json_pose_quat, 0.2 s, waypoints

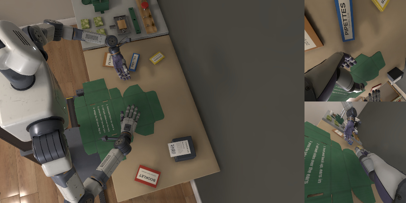R 393 -63 835, 20 32 -93, 48 79 37, 30, tips 55 104 74, 26 144 97, 4 154 102, -17 144 98, -39 121 88. L 483 217 871, 6 -99 -11, -15 -11 98, 66, tips 15 -6 125, 21 -86 125, 4 -87 125, -12 -88 122, -27 -93 108. Base. Camera 258 -514 2268, 20 34 -92, 94 -35 8
{"right": {"position": [0.393, -0.063, 0.835], "rotation": [0.054, 0.265, 0.945, 0.183], "gripper": 0.030, "thumb": [0.055, 0.104, 0.074], "index": [0.026, 0.144, 0.097], "middle": [0.004, 0.154, 0.102], "ring": [-0.017, 0.144, 0.098], "little": [-0.039, 0.121, 0.088]}, "left": {"position": [0.483, 0.217, 0.871], "rotation": [0.665, 0.743, -0.036, 0.074], "gripper": 0.066, "thumb": [0.015, -0.006, 0.125], "index": [0.021, -0.086, 0.125], "middle": [0.004, -0.087, 0.125], "ring": [-0.012, -0.088, 0.122], "little": [-0.027, -0.093, 0.108]}, "base": [0.000, 0.000, 0.000]}

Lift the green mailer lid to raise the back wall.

{"right": {"position": [0.346, -0.046, 0.825], "rotation": [0.055, 0.269, 0.943, 0.187], "little": [-0.040, 0.123, 0.084]}, "left": {"position": [0.483, 0.217, 0.865], "rotation": [0.664, 0.743, -0.037, 0.075], "gripper": 0.048, "thumb": [0.015, -0.016, 0.125], "index": [0.021, -0.079, 0.125], "middle": [0.004, -0.079, 0.125], "ring": [-0.012, -0.080, 0.122], "little": [-0.027, -0.084, 0.109]}}
